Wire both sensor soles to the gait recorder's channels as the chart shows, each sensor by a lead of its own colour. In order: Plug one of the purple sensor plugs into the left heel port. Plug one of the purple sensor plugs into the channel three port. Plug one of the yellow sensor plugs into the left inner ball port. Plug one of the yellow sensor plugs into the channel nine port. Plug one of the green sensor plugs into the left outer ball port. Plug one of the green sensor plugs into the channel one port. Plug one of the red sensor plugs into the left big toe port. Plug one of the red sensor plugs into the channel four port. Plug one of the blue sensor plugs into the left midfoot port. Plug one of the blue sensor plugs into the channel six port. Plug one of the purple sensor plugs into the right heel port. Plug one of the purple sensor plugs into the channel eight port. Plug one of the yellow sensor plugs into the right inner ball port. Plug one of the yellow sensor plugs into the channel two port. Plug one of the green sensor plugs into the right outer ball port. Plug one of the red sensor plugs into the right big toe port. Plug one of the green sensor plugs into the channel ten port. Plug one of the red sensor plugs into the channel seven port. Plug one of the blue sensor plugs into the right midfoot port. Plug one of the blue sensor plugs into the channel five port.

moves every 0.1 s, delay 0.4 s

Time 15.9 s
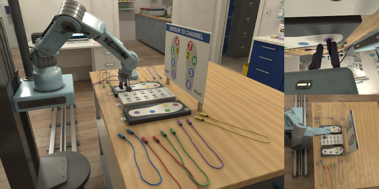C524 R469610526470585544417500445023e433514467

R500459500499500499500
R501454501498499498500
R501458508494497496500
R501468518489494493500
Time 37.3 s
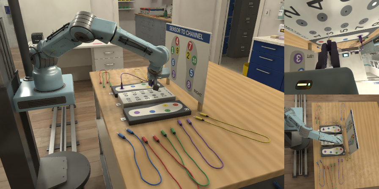C524 R509599507483585550405500469011e444524471

R500507500
R500508500e501508496
R500509500
R500510499
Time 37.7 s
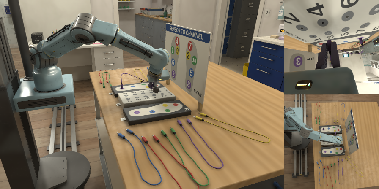C524 R509602507483585550405500469011e444526471

R500512500
R500512500
hold
hold
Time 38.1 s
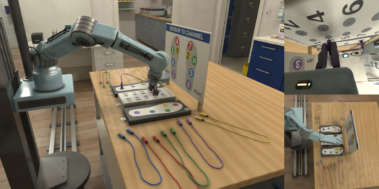C524 R509605507483585550405500468011e445529470

R500503499
R500500499
R500499500
hold
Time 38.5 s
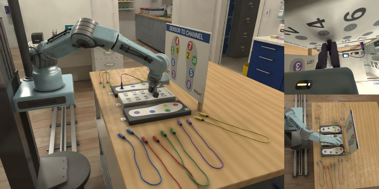C524 R509607507483585551405500469011e445530469

hold
R500499499500500500512
hold
hold
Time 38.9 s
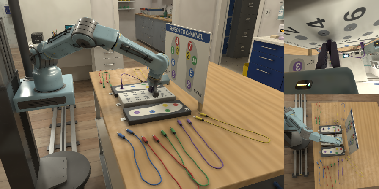C524 R509607507483585550405500469011e445530469

hold
R499495499
R498487498
R497476497
R498467499
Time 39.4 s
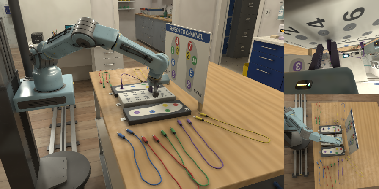C524 R509607507483585550405500469023e445530469

R499460502
R499454504498500499500
R497459513493500498500
R493472529488501497500
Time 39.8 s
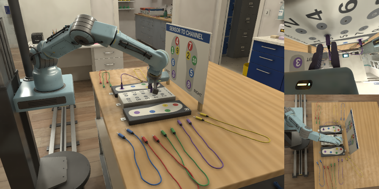C524 R509603506483585550405500469023e443526470

R491486541484501495500
R490494543483501494500
R489499544482501495500
R489501545482501495500
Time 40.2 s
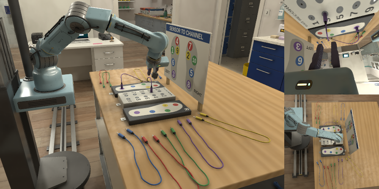C524 R508583508485587546405500469023e439514474

R489500545483501494500
R489500545482501494500e499483547
R489501544482502495500
R490503544483502496500
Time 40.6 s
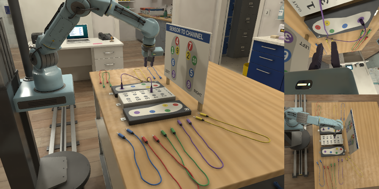C524 R503580526492597523404500471023e436499491

R492503534487501496500
R496502516493500498500
hold
hold
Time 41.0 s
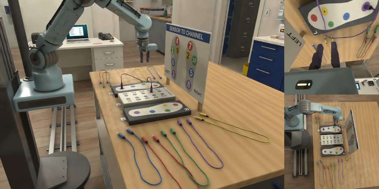C524 R499580544500600500404500472023e436491512

R500500501
hold
hold
hold
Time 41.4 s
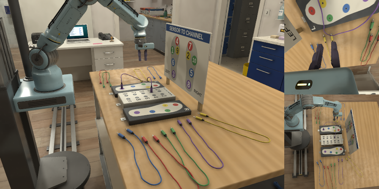C524 R496581555504599484403500474023e436490523

R500500501
hold
hold
hold
R497499510496500499500
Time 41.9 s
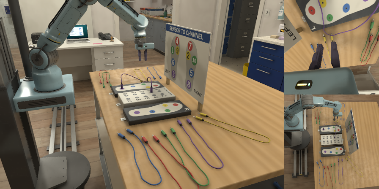C524 R496581555504599484404500474023e436490523

R494500521492501498500
R492507531489501497500
R492517531487501496500
R494530526485501496500
R495538519485501496500
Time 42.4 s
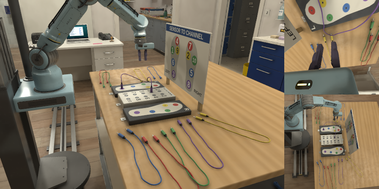C524 R496581556505598482404500474023e436490525

R497540512486501497500
R498536508487501497500e516527531
R498532506489501497500e513526526
R499525504491500498500
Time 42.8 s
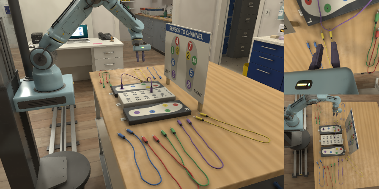C524 R493588569509593464403500475023e439495541

R499514502495500499500
hold
hold
hold
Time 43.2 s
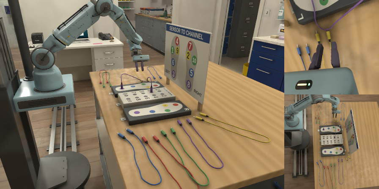C524 R492604573512584447403500477023e446506555

R502504496493500498500
R504508492487500497500
R504511492484500496500
R503510490484500496500
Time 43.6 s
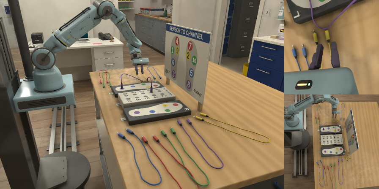C524 R492607574513581443403500477023e447510558

R503510491484500496500
R503510493485500497500
R502512494489500498500
R502512495495499499500
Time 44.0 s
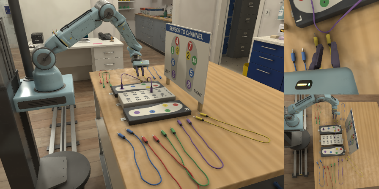C524 R493610571516571431403500478023e447514565

R501509496
R500506499
R500504500
R500503500500500500500
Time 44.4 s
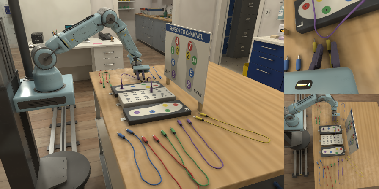C524 R494614568518555419403500478023e448523575

R500504500500500500490
R500504500500500501477
hold
hold
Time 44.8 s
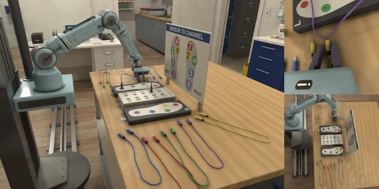C524 R494617567520553418403500477023e448525575

R499504500
hold
hold
hold
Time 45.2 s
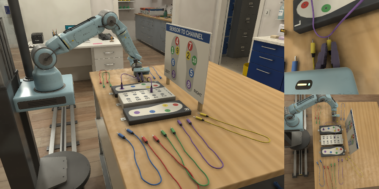C524 R495617567519552417403500477012e448526576

R498502506
R496501511
R495500515
R496497515501500500500
R498488509504501500500e499490494
R499478502508503502500
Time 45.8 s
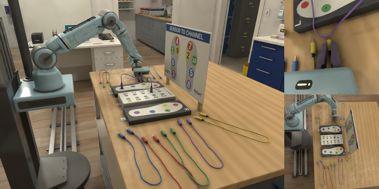C524 R495617567519552417403500478011e448526576

R501471497513504503500
R501468497516505503500
R501467496518505503500
R501466495518505503500
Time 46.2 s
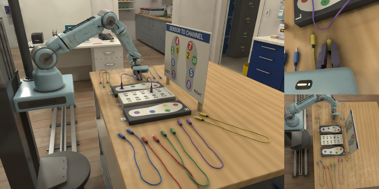C524 R493615573519555419403500478011e447524577

R501466495518506502500
R501467494518506502500
R502469491518505502500
R504470487518505502500
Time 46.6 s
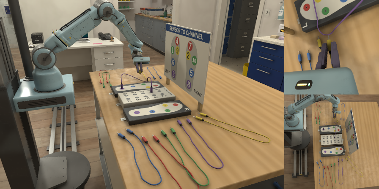C524 R493603572512570429401500483011e445510564

R506475481518506501500
R507481475518506501500
R508489471518505501500e494491456
R509495470518505500500e496495456
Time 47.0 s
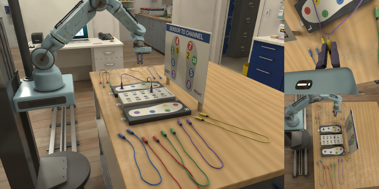C524 R494587569504588453400500492011e440498548

R509498468518506499500e496497457
R509499468518505499500
R510501468518505499500
R510504469518505499500
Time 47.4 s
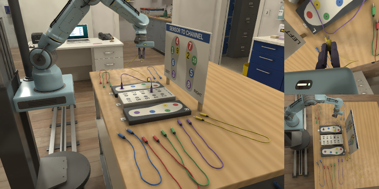C524 R496579559500598478400500500011e437491530

R509509470518506498500
R508515473518506498500
R507522481517505497500
R506529487518505497500
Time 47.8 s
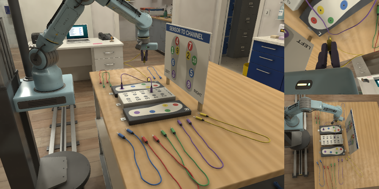C524 R501578545500600505400500508011e435491512

R503532495517504497500
R501533499516502497500
R500529501511501498500
R500523501506501499500
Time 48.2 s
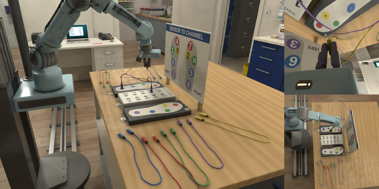C524 R504585534505595531401500516011e435497493

R500513501
hold
hold
hold
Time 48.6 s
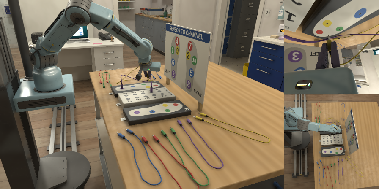C524 R505598533510586551402500520011e438510478

R500507500499500500500
R500512499
R501512500499500500500
R500508500
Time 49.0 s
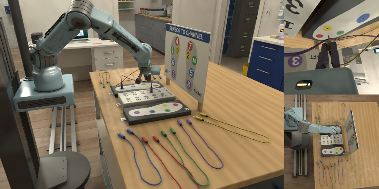C524 R505601533511585552402500520011e439513477

R500507500
R500506499
R500504500
R500503500
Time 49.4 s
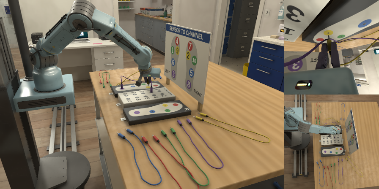C524 R505605533511585551402500520011e441514477

R500503500
hold
hold
R500506500
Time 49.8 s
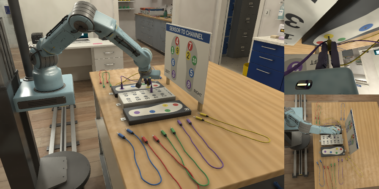C524 R505607533510585551402500520011e442516477

R500510500
R500511500
R500512500
hold
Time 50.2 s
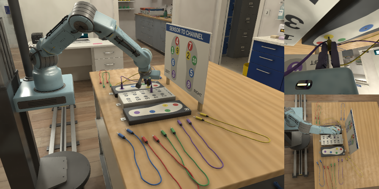C524 R505608533511585551402500520011e442516477

hold
R500503500
R500500500
R500499500
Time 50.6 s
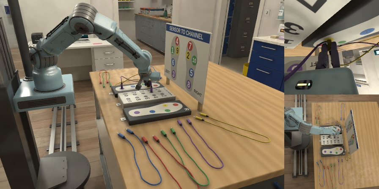C524 R505610533511585551402501520011e443518476

hold
hold
R500499500500500500512
hold
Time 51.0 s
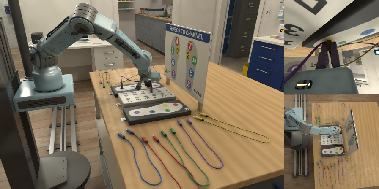C524 R505610532511585551402500520011e443517476

hold
hold
R499495500
R497487499
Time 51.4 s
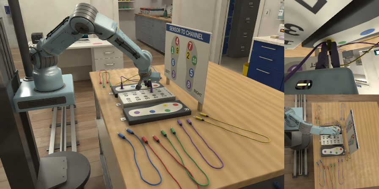C524 R505610533511585551402500520015e443517476

R496476498
R498465498
R499458500499499501500
R500456502497497501500
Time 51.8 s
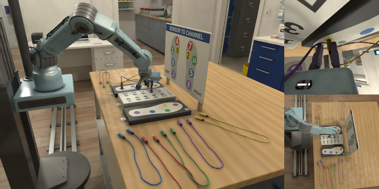C524 R505609533511585551402500520023e442517476

R499462505494495501500
R498470511489492502500
R498482512489492502500
R499493507494495501500
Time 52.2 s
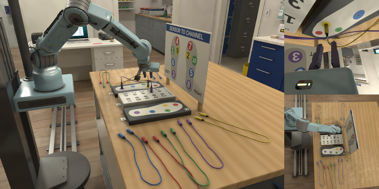C524 R504595532510586551402500520023e436508478

hold
hold
R500500501
R500500505497497500500
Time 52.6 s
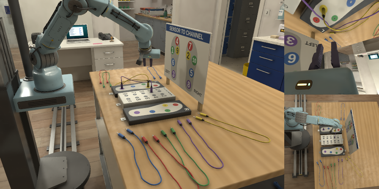C524 R503582536504592540401500510023e434498488

R499500513492491500500
R498499519489487500500
R497499520488486500500
R497499520488486499500
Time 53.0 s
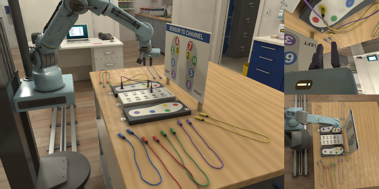C524 R503582536503592539400500509023e434498489

R498500519488486498500
R498500519487486497500
R499502519488486497500
R499505520488486496500
